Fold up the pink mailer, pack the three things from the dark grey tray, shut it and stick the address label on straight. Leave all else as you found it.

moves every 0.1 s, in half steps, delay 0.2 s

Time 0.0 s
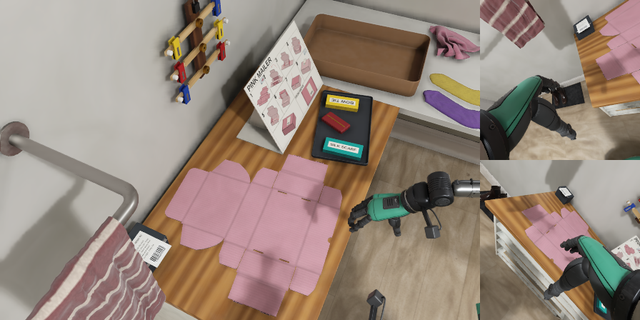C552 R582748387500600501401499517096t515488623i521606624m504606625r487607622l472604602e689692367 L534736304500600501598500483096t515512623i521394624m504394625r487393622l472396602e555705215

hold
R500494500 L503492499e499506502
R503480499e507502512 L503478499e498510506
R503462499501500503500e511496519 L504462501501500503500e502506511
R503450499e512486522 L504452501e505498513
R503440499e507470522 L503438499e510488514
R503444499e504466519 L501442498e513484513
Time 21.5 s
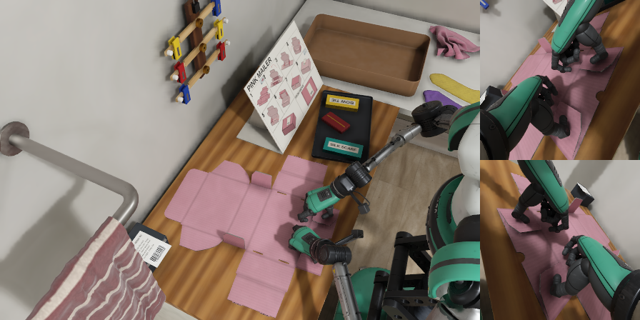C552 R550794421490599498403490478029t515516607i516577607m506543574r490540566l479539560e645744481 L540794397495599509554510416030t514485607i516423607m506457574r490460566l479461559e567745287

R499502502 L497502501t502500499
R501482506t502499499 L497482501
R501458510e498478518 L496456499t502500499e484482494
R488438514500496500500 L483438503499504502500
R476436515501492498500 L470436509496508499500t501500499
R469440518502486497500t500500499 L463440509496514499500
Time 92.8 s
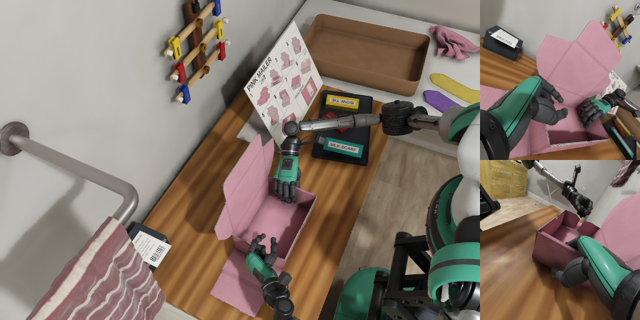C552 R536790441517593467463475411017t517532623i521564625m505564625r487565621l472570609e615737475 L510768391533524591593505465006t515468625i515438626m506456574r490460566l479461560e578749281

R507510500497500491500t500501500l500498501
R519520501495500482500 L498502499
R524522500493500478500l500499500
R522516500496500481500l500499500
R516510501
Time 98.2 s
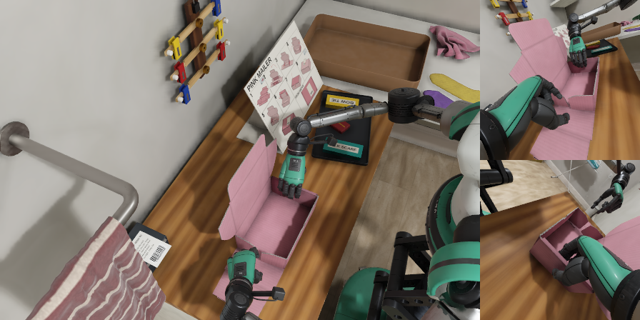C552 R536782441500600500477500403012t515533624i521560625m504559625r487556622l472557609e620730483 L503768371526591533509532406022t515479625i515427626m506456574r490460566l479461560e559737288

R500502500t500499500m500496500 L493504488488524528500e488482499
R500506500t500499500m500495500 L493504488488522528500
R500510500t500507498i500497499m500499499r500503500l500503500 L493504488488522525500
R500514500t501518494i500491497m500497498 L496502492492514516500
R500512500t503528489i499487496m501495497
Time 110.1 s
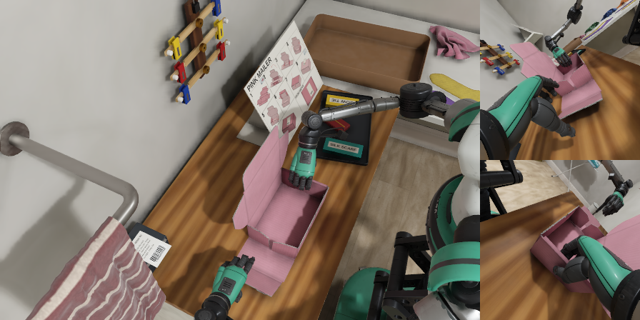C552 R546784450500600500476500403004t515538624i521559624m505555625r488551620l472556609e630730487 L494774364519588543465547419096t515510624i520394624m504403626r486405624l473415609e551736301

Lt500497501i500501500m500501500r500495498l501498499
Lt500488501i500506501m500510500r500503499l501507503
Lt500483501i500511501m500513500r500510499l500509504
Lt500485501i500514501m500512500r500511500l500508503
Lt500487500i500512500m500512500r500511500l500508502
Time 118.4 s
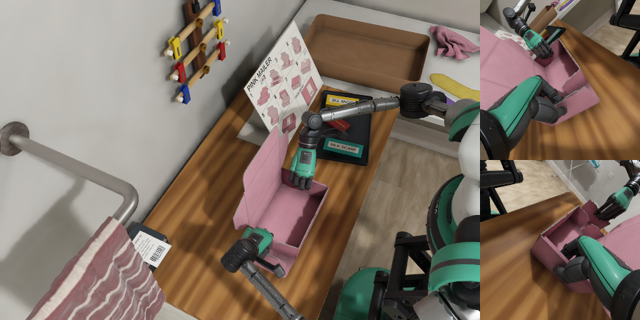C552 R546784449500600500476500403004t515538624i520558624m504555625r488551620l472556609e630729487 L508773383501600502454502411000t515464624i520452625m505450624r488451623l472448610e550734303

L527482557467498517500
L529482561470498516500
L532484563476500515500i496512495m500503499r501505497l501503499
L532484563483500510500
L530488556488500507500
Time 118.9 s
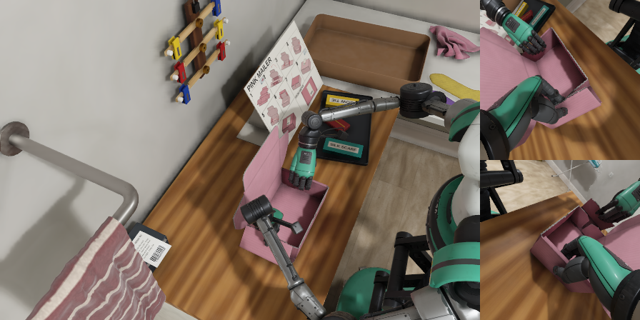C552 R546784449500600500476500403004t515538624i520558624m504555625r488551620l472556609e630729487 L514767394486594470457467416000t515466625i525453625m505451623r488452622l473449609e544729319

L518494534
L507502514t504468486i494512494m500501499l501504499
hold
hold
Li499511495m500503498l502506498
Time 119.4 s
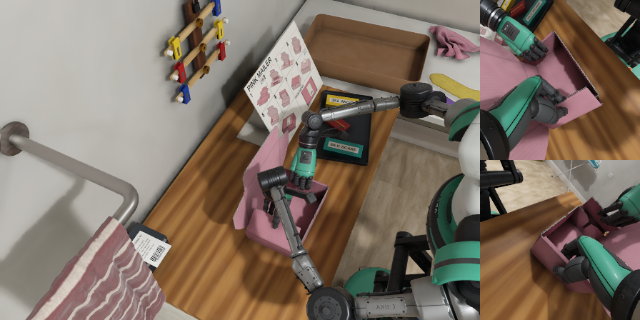C552 R546784450499600500476500403004t515538624i520558624m504555625r488551620l472556609e630729487 L519764403481591463459458419000t515466625i522453625m505451623r488451622l473448610e543727327

Lt502482494i500506498m500502499r500503498l502503499
Lt500498500i500501500m500501500r500501500l501500500
Lt500501500i499500500m500499500r500499500l500499500
Lt500501500i500499500m500498500r500498500l500498500
Rt499522491 Lt500501499i500498500m500497500r500497500l501499499
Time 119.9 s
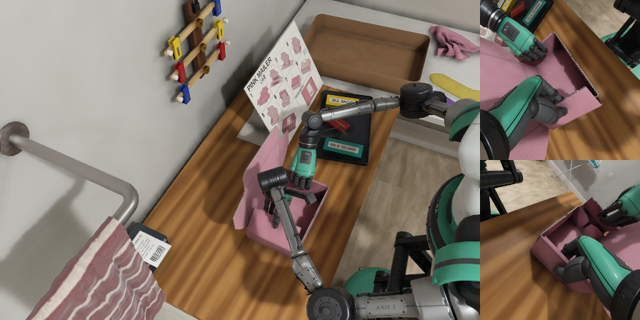C552 R546784450499600500476500403004t515538624i520558624m504555625r488551620l472556609e630729487 L519764403481591463458459419001t515467625i521451625m505451623r487450622l473447611e543727327

Lt500501499i500494501m500496500r500497500l500497500
Lt500504499i500487500m500491501r501492499l500491500
Lt500509499i500478499m500486501r501488500l498483500
Lt501516499i500478499m500486501r500483500l499485499
Lt501517498i500481499m500484501r500482500l499484499
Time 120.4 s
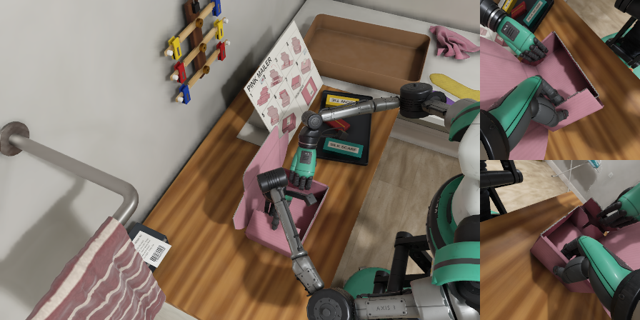C552 R546784450500600500476500403004t515538624i520558624m504555625r488551620l472556609e630729487 L519765403482591464459459419014t515473624i521445626m504443624r488445621l473441610e543728326

Lt500514499i500490501m500488501l501490499
Lt500508499r500492500l500493500
L494498494504500498500t500503500
L489492481511500495500t500499500m500498500l500499500
L485486468516500491500t500496501
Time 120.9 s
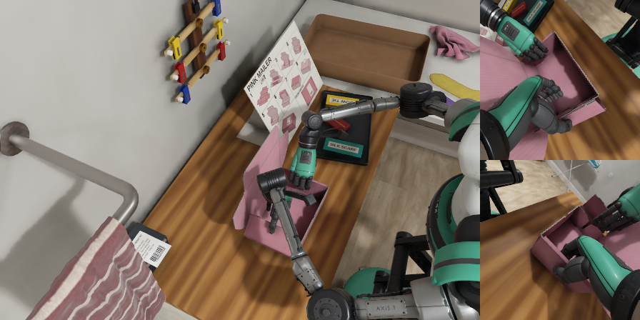C552 R546784450500600500476500403004t515538624i520558624m504555625r488551620l472556609e630729487 L519765403482591464459460418055t515494623i521423626m504424625r488424621l473421609e543728326

L481484463518500491500t500495501e500500450
L480484462519500489500t500494501
L480486462521500490500t500494501
L480486462522500488500
L478484461523500487500
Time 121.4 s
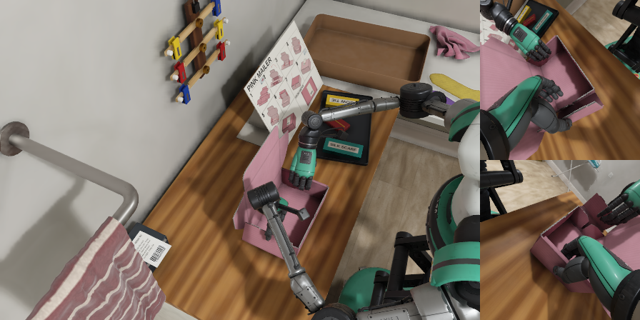C552 R546784450500600500476500403004t515538624i520558624m504555625r488551620l472556609e630730487 L516762396488596476456473414052t515490624i521423626m504423625r488423622l473421609e544728316

L476484460524500485500
L475486459527500485500
L474486456529500486500
L474484453530500484500t500498500
L475488452531500482500t500497500
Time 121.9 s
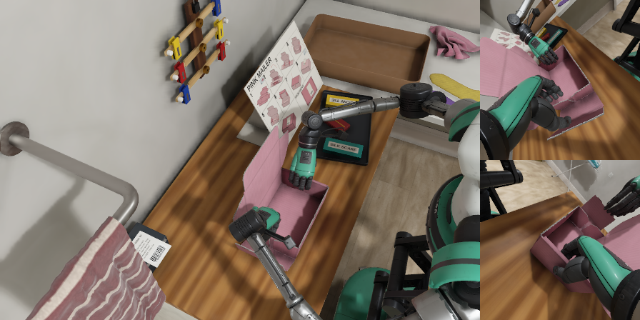C552 R546784450499600500476500403004t515538624i520558624m504555625r488551620l472556609e630730487 L510758386500600501455501411048t515486625i521423626m504423625r488423622l473421609e548731303

L477500448532502481500
L479516445531502482500
L483526443531502482500
L484530441531504482500
L484532441531504482500
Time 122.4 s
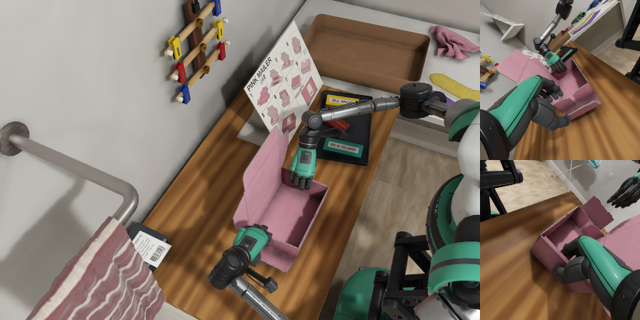C552 R546784450500600500476500403004t515538624i520558624m504555625r488551620l472556609e630730488 L505757374514595529456532416045t515483625i521423626m504423625r488423622l473421609e552734296

L486528452524504485500
L493516474513502492500
hold
L499500502500500500500
hold
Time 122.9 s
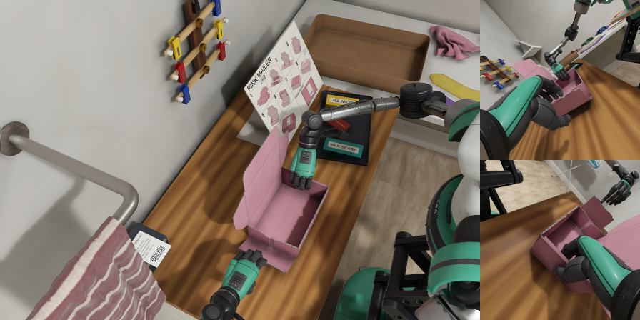C552 R546784450500600500476500403004t515538624i520558624m504555625r488551620l472556609e630730488 L503763363525585547459553426045t515483625i521423626m504423625r488423622l473421609e554737296

hold
L498516496513500492500
L497534493524500485500
L503554499528500483500
L507556514526500486500
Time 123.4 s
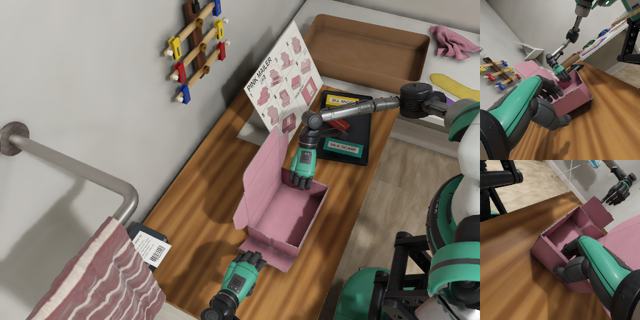C552 R546784450499600500476500403004t515538624i520558624m504555625r488551620l472556609e630730487 L503766363529579554462561431045t515483625i521423626m504423625r488423622l473421609e554738298

L517542533519500489500
L525520546512500493500
L529502553e517520500
L531492557501500498500e519518493
L532486560501500498500e517516497
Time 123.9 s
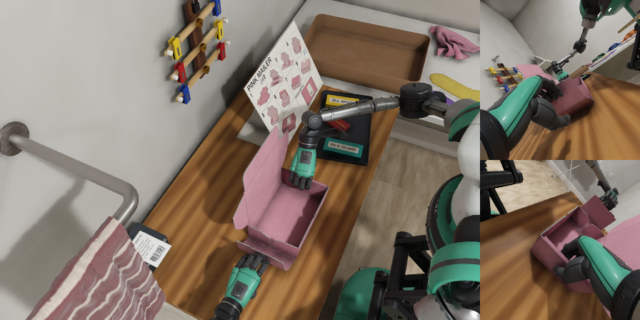C552 R546784450500600500476500403004t515538624i520558624m504555625r488551620l472556609e630730487 L508773371535568565467574441045t515483625i521423626m504423625r488423622l473421609e557744305

L532488560m499501501
L531488557
L530492556
L529500553
L527510549499500502500
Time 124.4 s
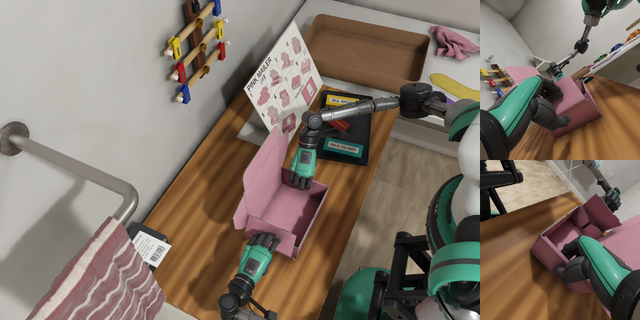C552 R546784450500600500476500403004t515538624i520558624m504555625r488551620l472556609e630730487 L516770386536567565468574441045t515483625i521424626m504424626r488423622l473421609e560748305

L523516544491500506500m501499500
L519518537481500511500
L515516527473498515500m501499499
L511516519469498518500
L505514513466500518500e483480486
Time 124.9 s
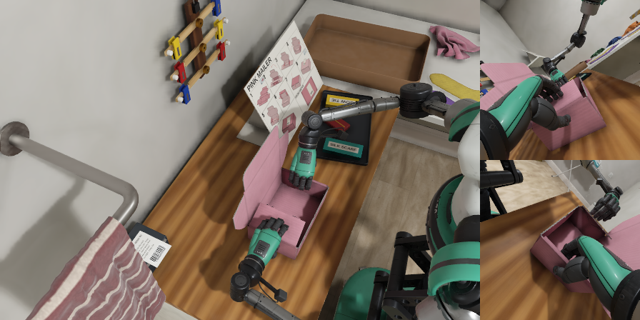C552 R546784450500600500476500403004t515538624i520558624m504555625r488551620l472556609e630730487 L521774396531576557463565433045t515483625i521423626m504423625r488423622l473421609e561750306

Rt498522491i500487495m500496499e499496502 L504512512466500518500e480476491
L503514509466500518500
L504514508468500519500
L503516507468500519500m499501501
L503516507466500518500i501500500
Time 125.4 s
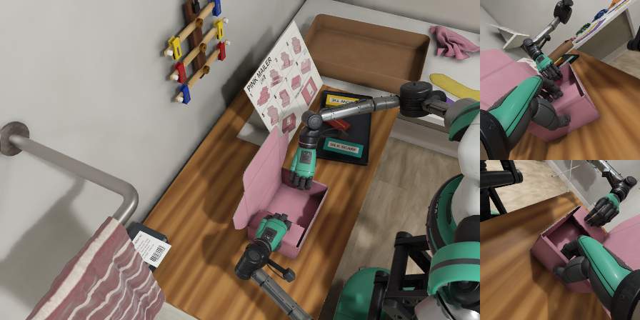C552 R546784450499600500476500403004t515538624i521558624m504555625r488551620l472556609e630729488 L522777398519592534456539419046t515483625i521423626m505422625r488423622l473421609e558746305

L503514507466500518500
L503514507466500518500m500501500
L503516507466500518500i500500499
L501516506470500516500
L501510503481500511500m500501500
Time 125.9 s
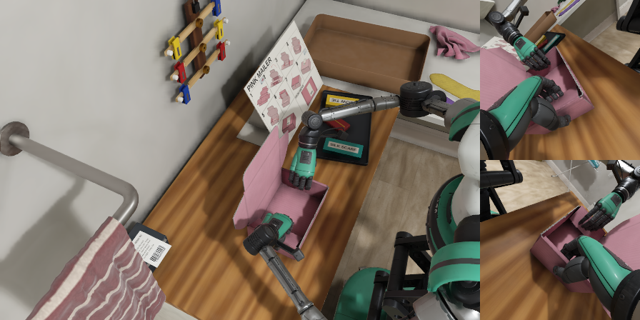C552 R546784450499600500475500403004t515538624i521558624m504555625r488551620l472556609e630729488 L522781399501600502452503412045t515483625i522423625m504423625r488423622l473421609e552741308

L499504502
Li500500501
hold
L497500501501500498500t500497500i500502501r500503500l500502500
L495504497502502487500t500494500i500505500r500505500l500505500
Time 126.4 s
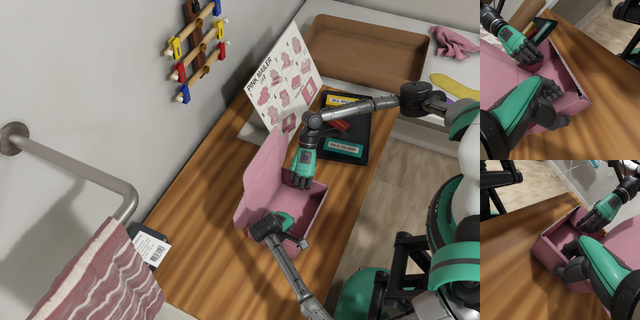C552 R546784450499600500475500403004t515538624i521558624m504555625r488551620l472556609e630729488 L522783399497600494452493412045t515483625i521423625m504423625r488423622l473421609e551740310

L492508494504506476500i500506500
L493510493505506472500t500493498i499504499m500503499r500504500l500504500
L492510494506506473500t500495499i499504499r500501500
L492510494506504473500t500494499i500505499m500504500r500501500l500504500
L493510496505504472500i500505499r500502500
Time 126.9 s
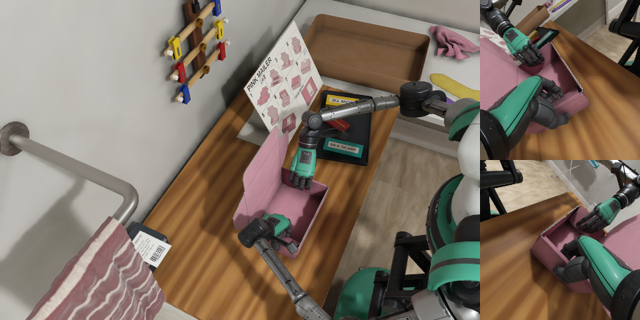C552 R546784450499600500475500403004t515538624i521558624m504555625r488551620l472556609e630729488 L522784398514599497449505414036t516477624i521427625m504425625r488428622l473426609e551740315

L492512494503504473500t500495499
L491510496503504473500t500494499i500506499m500503499r500503499l500502500
L492510497502502475500t500494499r500503499l500502500
L494510498501502477500t500494499i500507499m500503499r500504499
L496508499500502486500t499493499i500507499m500503500r500503500l500502500
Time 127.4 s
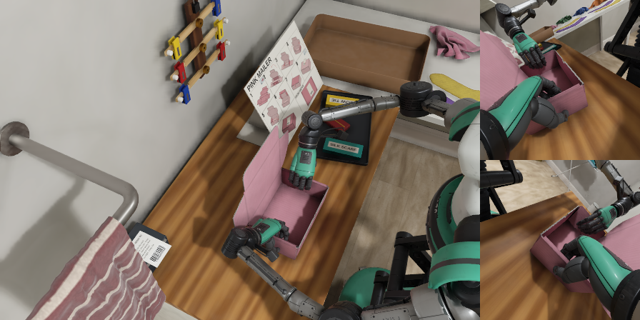C552 R546784450499600500475500403004t515538624i521558624m504555625r488551620l472556609e630729488 L521786397537593501449521417028t516472623i521430625m504429625r488430621l473430609e550739324

Lt499492498i500507499m500504500
L498504499498500499500t499491498i500508499
Lt499490497m500504499l500502500
Lt499494499i500506499m500503499r500501500
Lt499497500i500505499m500502500r500503500
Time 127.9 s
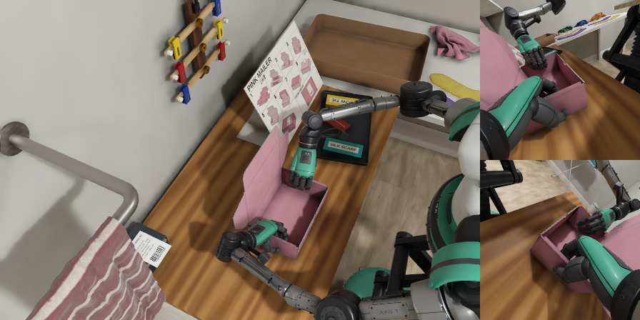C552 R546784450499600500475500403004t515538624i521558624m504555625r488551620l472556609e630729488 L521786397544590501450525417024t516470623i521432625m504431625r488431621l473432609e549738328

L497504501t499487497i499511497m501505499r500504499
L495506497497500498500t500485496
L493506496t500483494i499513496m500506498r500504499l500501500
L494506494t500483495i500514496m500507498r500504499
L494504494t499484495i500515496r500505499l500502500
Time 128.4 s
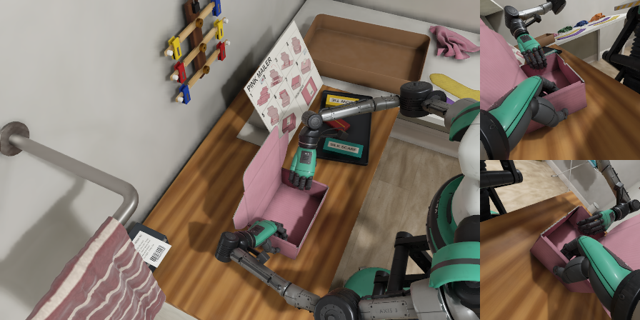C552 R546784450499600500475500403004t515538624i521558624m504555625r488551620l472556609e630729488 L521787396545589499450524417020t516467623i521433625m504432625r488433621l473433609e549737329

L493504493t499484495i499516496m500507498
Lt499483494i499517495m500508497r500505499
L494504494
Rm501495498 Lt500482493i499518494m501509497r501505499l500502499
Lt500481493i499519493r501506499
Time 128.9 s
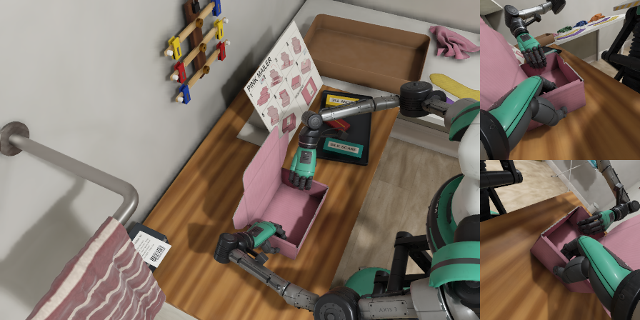C552 R546784450499600500475500403004t515538624i521558624m504555625r488551620l472556609e630729488 L520787395545590499450524417016t516464622i521434626m504434625r487434621l473435609e549737329

L496510495
L496522495t500479492i500520493m500510497r500506498
L498534496
L501544496t502475488i499518494m500508497r500503499
L501546496
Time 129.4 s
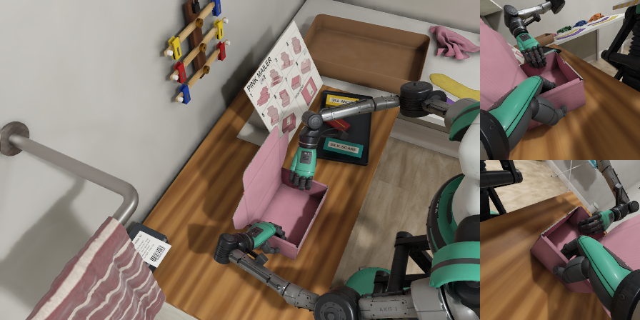C552 R546784449499600500475500403004t515538624i521558624m504555625r488551620l472556609e630729488 L520788395544590500449525418011t517462622i522436625m504437624r488437620l473436608e548737330

R494502501500500500500 L496500502499500497500t501475488i498517494
hold
Lt501474487i500520492m500508497r500502500
L502502501t502473486i500521492m501509497
hold
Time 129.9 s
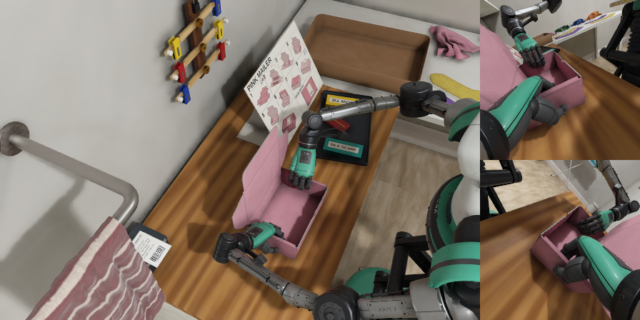C552 R545784450499600501475500403004t515537624i521558624m504555625r488551620l472556609e630729488 L519788395542591500447524419008t519460621i520437625m504438624r488439620l472437608e548737330

R501504498 L504508501498496496500
R502508497499498497500 L506526499496494495500
R505512496t499522491m500494497r501497498 L509542497494492491500
R505514496498498496500 L511544495t501473486r500502500
R496502502500500500500 L497502501500500500500
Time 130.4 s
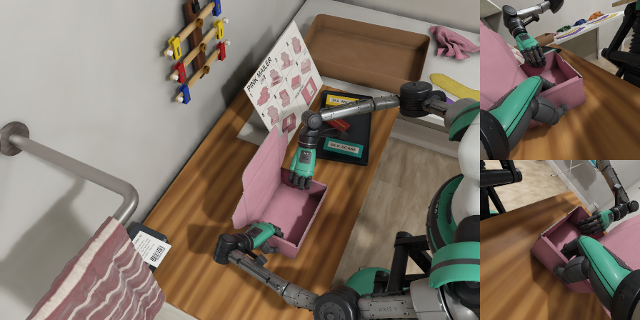C552 R545784450499600501475500403004t515537624i521558624m504555625r488551620l472556609e630729488 L519788395542591501449525418006t519460621i521438625m505439624r488440620l472437608e549737330

hold
L498502503r500503499
Rm500495498r500498499
hold
L503504502498498496500
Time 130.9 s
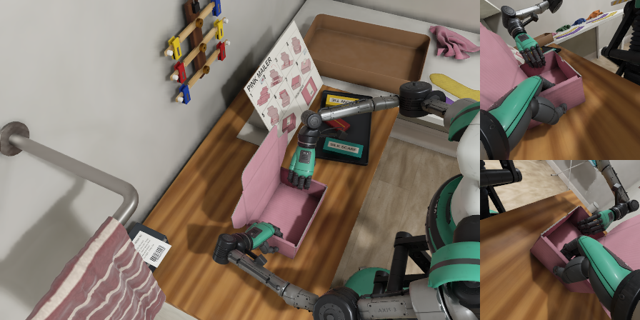C552 R545784450499600501475500403004t515537624i521558624m504555625r489551619l472556609e630729488 L518788395541591501448525418004t519458621i521439625m505440624r488441621l473436608e549737329

R504506498498498499500 L507522500496496492500
R506512494498498496500 L513540499494494491500
L514544497492494490500
R499500502500500500500 L497500501500500500500
hold
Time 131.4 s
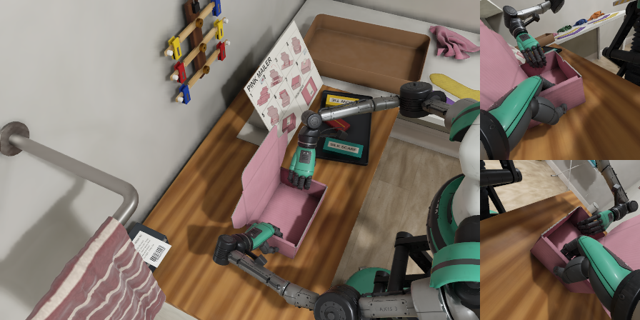C552 R545784450499600500475500403004t514537624i521558624m503554625r488551619l472556609e629729487 L519789395542591501449525418003t519459621i521440624m505441624r488442620l472436608e549737331

hold
R500502500
hold
L502502501
L506510499496496492500
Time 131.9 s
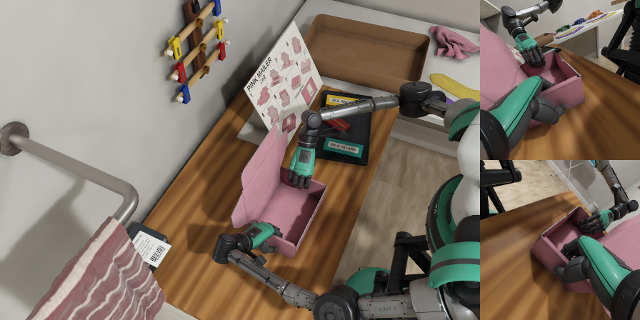C552 R545784450499600500475500403004t515537624i521558624m503555625r488551620l472556609e630729488 L518788396541591501447525419003t519458621i521440625m505441624r488442620l473436608e549737330

L512520496493492488500
Rt501522491m501495497 L512528496
R501502498 L513534495
R499500502500500500500 L499500502500500500500
hold
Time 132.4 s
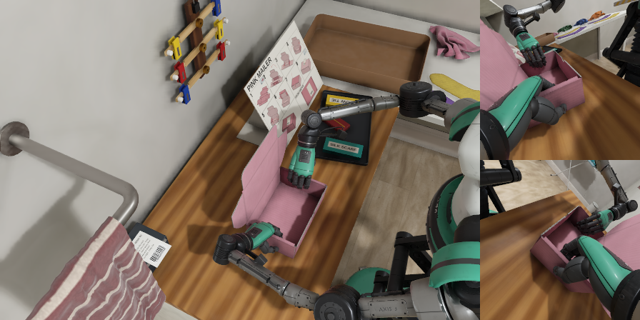C552 R545784451499600501475500403004t515537624i521558624m503555625r488551620l472556609e630729488 L519788396542591501449525418003t518459621i520441625m505442624r488443620l472436608e549737330

hold
R501500498
hold
L501502498
L504512498499496494500
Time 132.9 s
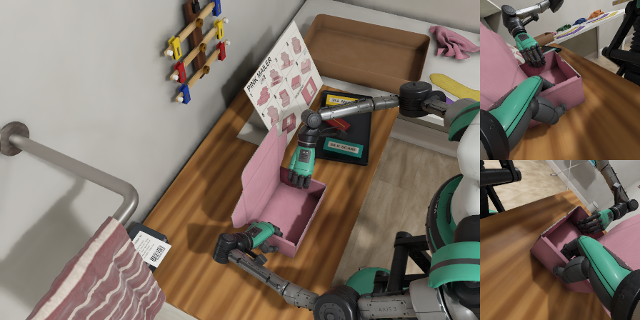C552 R545784451499600501475500403004t515537624i521558624m504555625r488551620l472556609e630729488 L518788396541591501448524418003t518458621i521440625m505441624r488442620l472436608e549737330

R502500497 L509528494496496492500
L513534492494496491500
hold
hold
R497500501500500500500 L497500501500500500500
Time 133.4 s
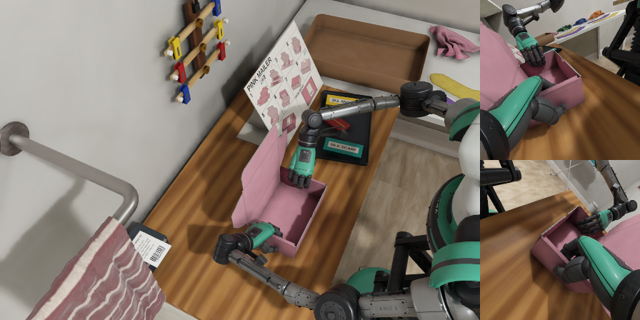C552 R545784451498600501474500403004t515537624i521558624m504555625r488551620l472556609e630729488 L519789396542591501449525418002t518458621i521440625m505441624r488442620l472436608e549737330

hold
hold
hold
hold
R501500498 L508518496496496492500
